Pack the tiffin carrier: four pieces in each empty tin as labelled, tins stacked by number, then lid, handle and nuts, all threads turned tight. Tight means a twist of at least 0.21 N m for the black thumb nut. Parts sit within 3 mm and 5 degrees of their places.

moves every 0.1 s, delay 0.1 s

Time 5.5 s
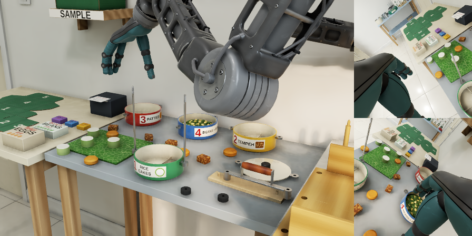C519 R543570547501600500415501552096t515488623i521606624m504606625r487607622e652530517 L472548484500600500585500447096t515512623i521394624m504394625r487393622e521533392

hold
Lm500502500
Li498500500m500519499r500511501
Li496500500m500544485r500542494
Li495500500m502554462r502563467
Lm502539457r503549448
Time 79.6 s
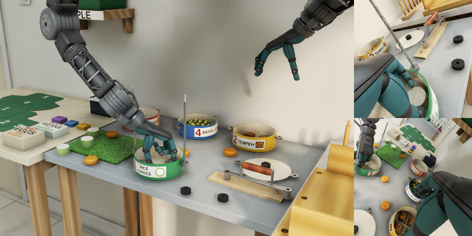C519 R573560530500600500415500552096t515488623i521606624m504606625r487607622e605475440 L488618502510599488404507475026t515482624i515424625m506457574r490460566e406526561

L458477496500502500500e471484512
L447487499501504500500e467480512
L440495503502506500500e467477513
L438498507502507500500e469475515
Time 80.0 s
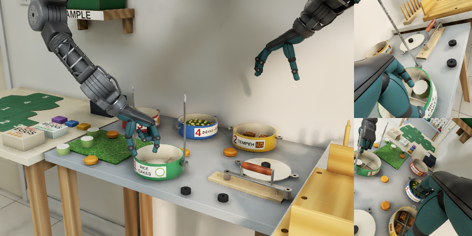C519 R573560530500600500415500552096t515488623i521606624m504606625r487607622e605475440 L473609502510599488403507477026t515482624i515424625m506457574r490460566e395520566

L440499512502509500500e471472518
L442500517502510501500e474470519
L443500523502510501500e476469520
L445500528503510500500e479468520
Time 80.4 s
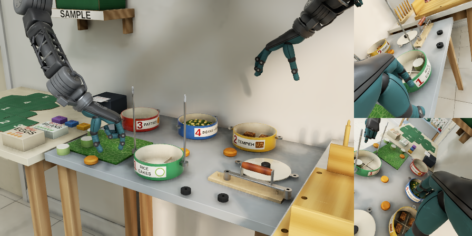C519 R573560530500600500415500552096t515488623i521606624m504606625r487607622e605475440 L448608506508599490401507489026t515482624i515424625m506457574r490460566e382508573

L447501532503511500500e482467519
L451501536503511500500e485467518
L454502541503511500500e488468518
L458502544503512500500
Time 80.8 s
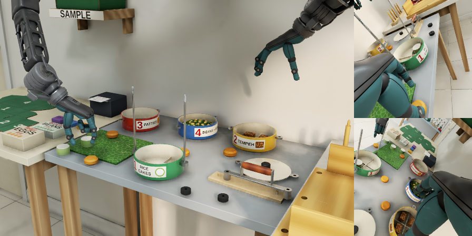C519 R573560530500600500415500552096t515488623i521606624m504606625r487607622e605475440 L426608520507600493400507505027t515482624i515424625m506457574r490460566e375495581

L462504547503512500500
L468506547503511499500
L476509541502510499500e499488508
L485512530501508500500
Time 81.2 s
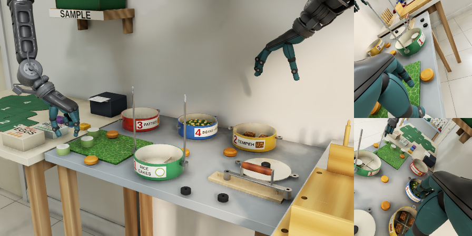C519 R573560530500600500415500552096t515488623i521606624m504606625r487607622e605475440 L409610539507600496403507522027t515482624i515424625m506457574r490460566e372484588

L492511517501505500500
L498506507
hold
hold
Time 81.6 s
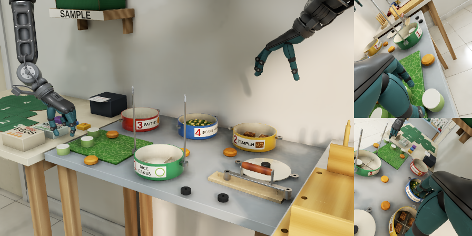C519 R573560530500600500415500552096t515488623i521606624m504606625r487607622e605475440 L405614548507600497405507530027t515482624i515424625m506457574r490460566e373484589

hold
hold
L498504495t500504500i500495500
L497508490
L497512488
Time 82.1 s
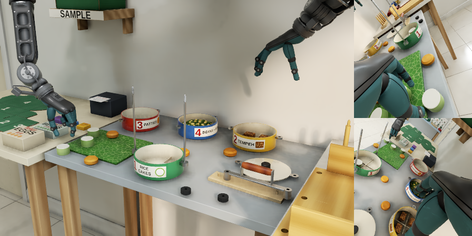C519 R573560530500600500415500552096t515488623i521606624m504606625r487607622e605475440 L405615546507600497405507529030t515484624i515422625m506457574r490460566e373486589

L498513492
L499515496t500501500
L500516498
L500516499
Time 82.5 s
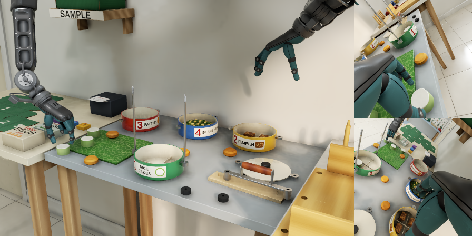C519 R573560530500600499415500552096t515488623i521606624m504606625r487607622e605475440 L404620544507600497405507529033t515486624i515420625m506457574r490460566e375490587

L500513500
L500507500
hold
hold
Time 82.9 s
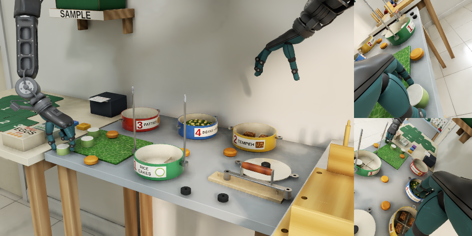C519 R573560530500600499415500552096t515488623i521606624m504606625r487607622e605475440 L404625543507600497405507529033t515487624i515420625m506457574r490460566e378495586

L500500500
Lt500495500i500505500
hold
Lt500495500i500505500
Lt500496500i500505500
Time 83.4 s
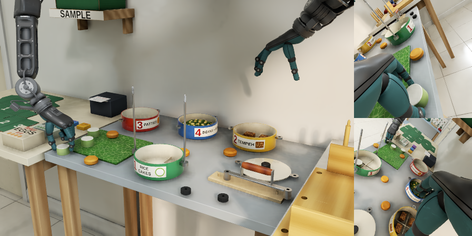C519 R573560530500600499415500552096t515488623i521606624m504606625r487607622e605475440 L404625543507600497405507529028t515483624i515423625m506457574r490460566e378495586

Lt500496500i500505500
Lt500496500i500505500
Lt500497499i501504499
Lt500497499m500500497r500500498
L500498500t500495499i500506499r500500497
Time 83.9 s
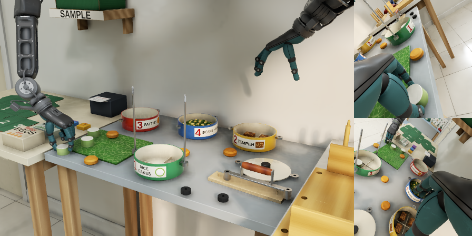C519 R573560530500600499415500552096t515488623i521606624m504606625r487607622e605475440 L404625543507600497405507529023t515480625i515427626m506457574r490460566e378495586

L501489500i500505500m500500497
L505478501m500500497r500500497
L518471504
L534469507
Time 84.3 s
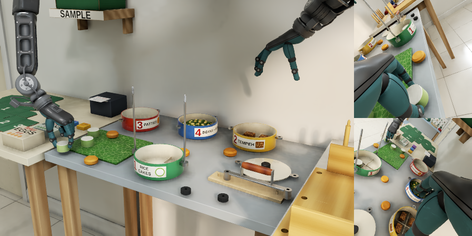C519 R573560530500600500415500552096t515488623i521606624m504606625r487607622e605475440 L405620543507600497405507529022t515480624i515428626m506457570r490460562e376491587

L547473507500502500500
L552478506500505500500
L555482505500510500500
L555485503500514500500
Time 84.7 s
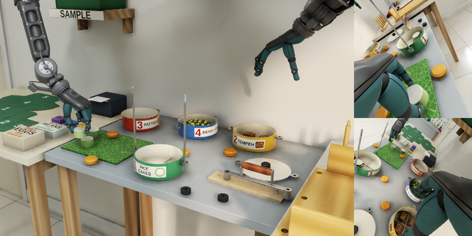C519 R573561530500600500415500552096t515488623i521606624m504606625r487607622e605475440 L422609546506600498406507533022t515480624i515429626m506457569r490460561e373483590

L556487501500517499500
L557489498499519499500
L557490495499521500500
L557491492500523500500
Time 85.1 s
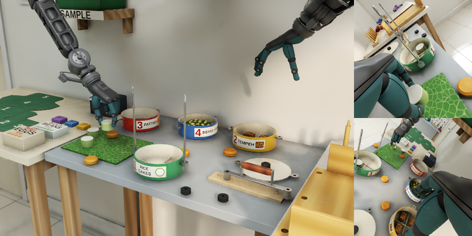C519 R573561530500600499415500552096t515488623i521606624m504606625r487607622e605475440 L445604546506600496416507554021t515479624i515429626m506457569r490460561e377486593

L556494488500524500500t501495500i500504499r500499499
L556495485500525500500
L554497480500526500500
L550499475500527500500e562528510
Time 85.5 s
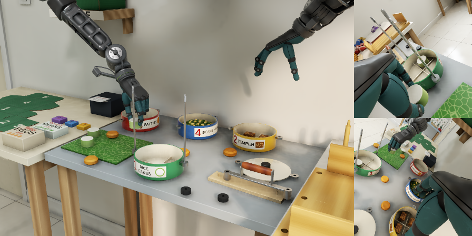C519 R573560530500600499415500552096t515488623i521606624m504606625r487607622e605475440 L471601541504600494443507582021t515479625i515429625m506457569r490459560e398501598

L547502469500525500500e566527505
L543505465500522500500e564525496
L533509460500514500500
L524511459
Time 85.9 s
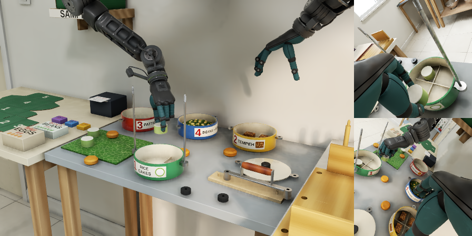C519 R573560530500600499415500552096t515488623i521606624m504606625r487607622e605475440 L488602530502600493471507595020t516478625i515429625m506457569r490459560e418509598

L513514467
L507513478
L502508491
hold
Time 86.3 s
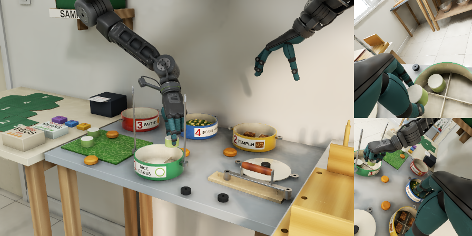C519 R573560530500600499415500552096t515488623i521606624m504606625r487607622e605475440 L495607516502600493475507597020t516478625i515429625m506457569r490459560e429517591

hold
hold
L500510499
L501520499
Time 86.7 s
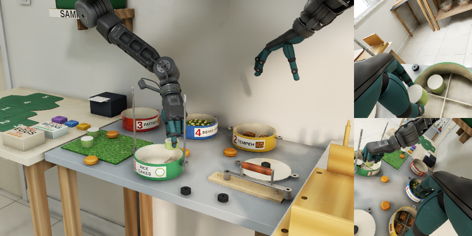C519 R573560530500600500415500552096t515488623i521606624m504606625r487607622e605475440 L495608515502600493475507597020t516478625i515429625m506457569r490459560e429517590

L501527498
L500529499
L500526500e510507490
L500518500t499496499
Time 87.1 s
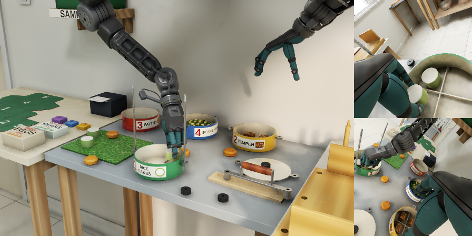C519 R573560530500600499415500552096t515488623i521606624m504606625r487607622e605475440 L495618515502600493475508597020t516478625i515429625m506457569r490459560e431520585

L501509501
hold
hold
hold
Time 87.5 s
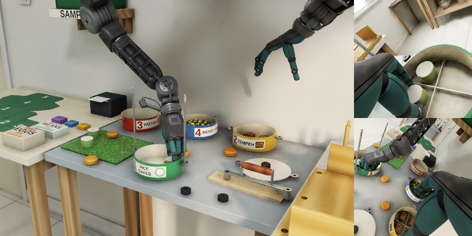C519 R573560530500600500415500552096t515488623i521606624m504606625r487607622e605475440 L495623515502600493475508597020t515478624i515429625m506457569r490459560e433522583

Lt500498500i500502500
L499500500500500501500t501500500i500501500
Lt500502500i500498500
Lt500504500i500496500
hold
Li500497500m500500501r500500501
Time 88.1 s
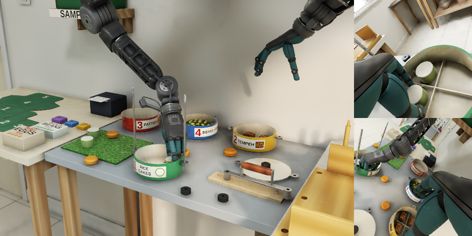C519 R573560530500600499415500552096t515488623i521606624m504606625r487607622e605475440 L495623515501600493475507597023t515480624i515427625m506457569r490459560e433522583

Lm500500503r500501503
Lm500500504r500501504
L500499500m500500504r500501504
L500497500
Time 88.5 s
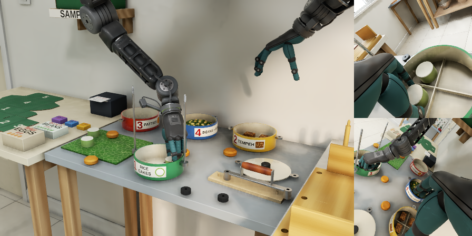C519 R573560530500600499415500552096t515488623i521606624m504606625r487607622e605475440 L495623515501600493475507597027t515482624i515424625m506457572r490460564e433522583

L500490500r500500502
L500479500
L495471506
L486468517
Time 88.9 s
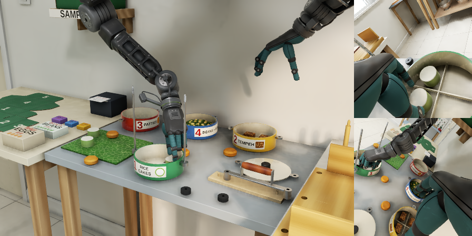C519 R573560530500600500415500552096t515488623i521606624m504606625r487607622e605475440 L495616515502600493475507597027t515482624i515424625m506457574r490460566e432520586

L475474530500500501500
L467483539499500503500
L461491542499501505500e470475523
L459494542499501507500
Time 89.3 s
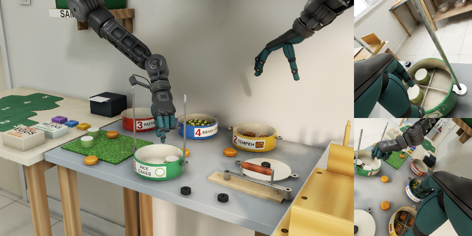C519 R573560530500600500415500552096t515488623i521606624m504606625r487607622e605475440 L484607528499600492475507597027t515482624i515424625m506457574r490460566e421512595

L457496540499501508500
L455498538499501508500
L453499536499501509500
L451500533500501510500
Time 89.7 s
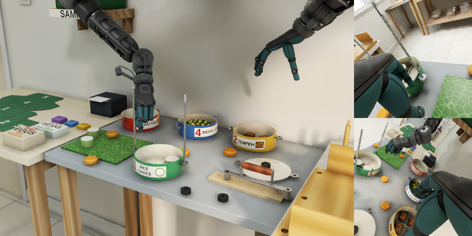C519 R573560530500600500415500552096t515488623i521606624m504606625r487607622e605475440 L465606544488599491476506597027t515482624i515424625m506457574r490460566e409503602

L450501530500501510500
L448503525499501511500
L447505519499501512500e487488501
L448509511499502513500
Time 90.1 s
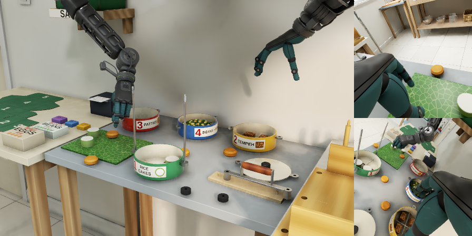C519 R573560530500600500415500552096t515488623i521606624m504606625r487607622e605475440 L444606556474596491476503597027t515482624i515424625m506457574r490460566e398495603

L456511504499502511500
L470514498500501508500
L484512496500500504500
L495507498
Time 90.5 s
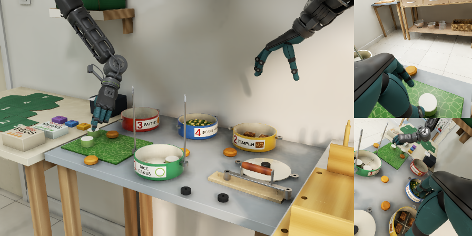C519 R573561530500600499415500552096t515488623i521606624m504606625r487607622e605475440 L427611557461591490478501598027t515482624i515424625m506457574r490460566e396494602

hold
hold
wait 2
L495504499t500504500i500496500
L490508497
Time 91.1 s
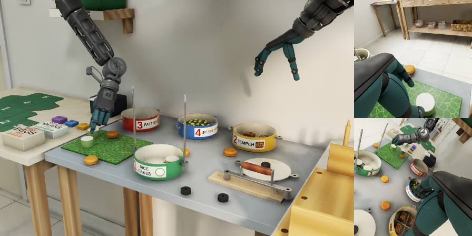C519 R573560530500600500415500552096t515488623i521606624m504606625r487607622e605475440 L426612557460591490478501598027t515482624i515424625m506457574r490460566e396495601

L488512496
L492514498
L496516500
L498516499
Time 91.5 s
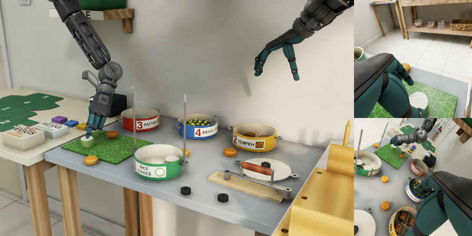C519 R573560530500600499415500552096t515488623i521606624m504606625r487607622e605475440 L422617556460591490478501597032t515486624i515420625m506457574r490460566e397498599

L499515500
L500513500
L501508500
hold
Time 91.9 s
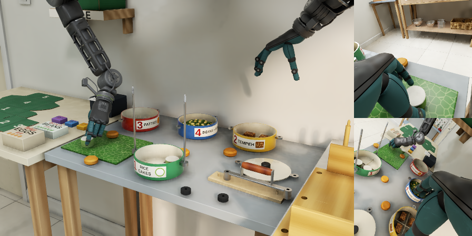C519 R573560530500600499415500552096t515488623i521606624m504606625r487607622e605475440 L422622556460591490478501597032t515486624i515420625m506457574r490460566e399501598

hold
hold
Lt500494500i500505500
hold
Lt500494500i500505500
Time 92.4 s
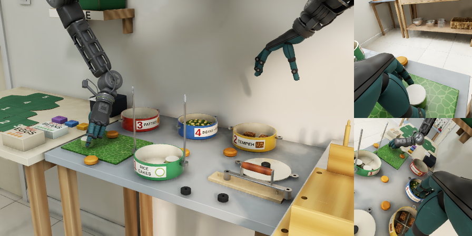C519 R573560530500600499415500552096t515488623i521606624m504606625r487607622e605475440 L422623556460591490478501597031t515485624i515421625m506457574r490460566e400502598

Lt500496500i500506500
Lt500496500
Lt501499500i501502500
Lt501496499i501504499m500500498r500500498
Lm500500497r500500497
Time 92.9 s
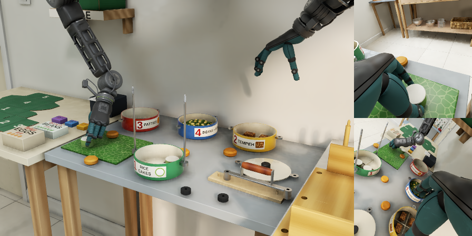C519 R573560530500600499415500552096t515488623i521606624m504606625r487607622e605475440 L422623556460591490478501598023t515480625i515426626m506457574r490460566e400502598

L501495500t500494499i500505499m500500497r500500497
L504485500m500500497r500500497
L516480499r500499498
L534481497
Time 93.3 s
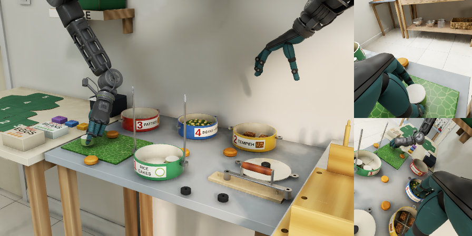C519 R573560530500600499415500552096t515488623i521606624m504606625r487607622e605475440 L423620556460591490478501598022t515479624i515427625m506457570r490460563e398500599

L548485493
L554488490
L553490487
L553491484500499500500e534511504
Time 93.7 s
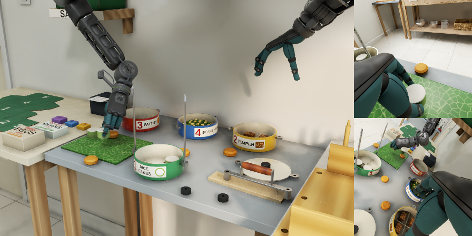C519 R573560530500600499415500552096t515488623i521606624m504606625r487607622e605475440 L440614554460591490478501598021t515478624i515428625m506457569r490459561e405501601

L551491480
L549491476
L545491470500499500500
L542491465
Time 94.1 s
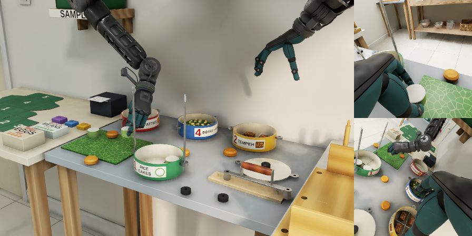C519 R573560530500600499415500552096t515488623i521606624m504606625r487607622e605475440 L461610545460591490477500597020t515478624i515428625m506457569r490459561e419506602

L535492459
L527493453499499500500
L516495450
L506497451500499499500
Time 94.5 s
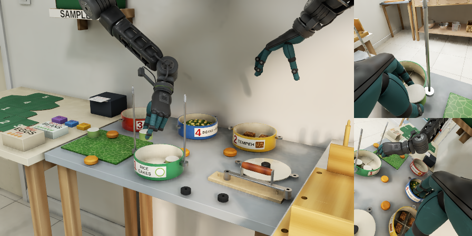C519 R573560530500600499415500552096t515488623i521606624m504606625r487607622e605475440 L476607529460591490476500597020t515478624i515428625m506457569r490459561e431512597

L498501458
L495505470
L496506483
L497504494
